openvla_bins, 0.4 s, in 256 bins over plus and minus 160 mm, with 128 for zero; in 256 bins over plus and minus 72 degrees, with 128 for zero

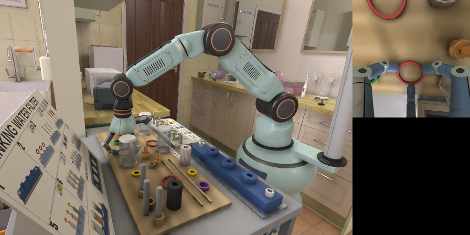R -194 131 744, -6 93 37, -3 37 -93, 50, tips 0 -35 137, 28 16 133, -28 16 133. Base. Camera 382, 6 -95 -31

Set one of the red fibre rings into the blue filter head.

129 115 123 128 128 128 61 128 129 128 128 127 129 128 127 129 128 128 128
